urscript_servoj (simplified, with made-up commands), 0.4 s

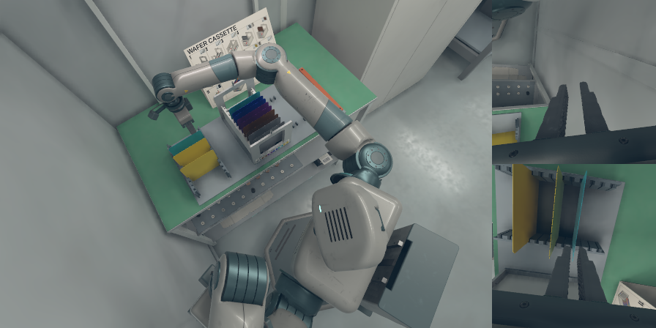R joints 103 21 -94 74 -78 94 -12, 701 -111 1062, -1 0 -100, 91 -42 -1, 12. L joints 12 141 52 136 -35 95 -123, 248 288 1303, 24 37 -90, 6 92 39, 20. Torso joints 686. Base. Camera 147 148 1948, 29 -25 -92, -83 -54 -12
right: servoj([1.7970, 0.3621, -1.6375, 1.2887, -1.3663, 1.6440, -0.2091])
right: rq_move(231)
left: servoj([0.2097, 2.4661, 0.9080, 2.3788, -0.6185, 1.6638, -2.1544])
left: rq_move(215)
set_torso([0.686])
set_base([0.000, 0.000, 0.0000])

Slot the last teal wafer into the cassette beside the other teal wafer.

right: servoj([1.7764, 0.2985, -1.6402, 1.2206, -1.3846, 1.6233, -0.2160])
left: servoj([0.2107, 2.4652, 0.9082, 2.3790, -0.6177, 1.6637, -2.1541])
set_base([0.000, 0.000, 0.0002])
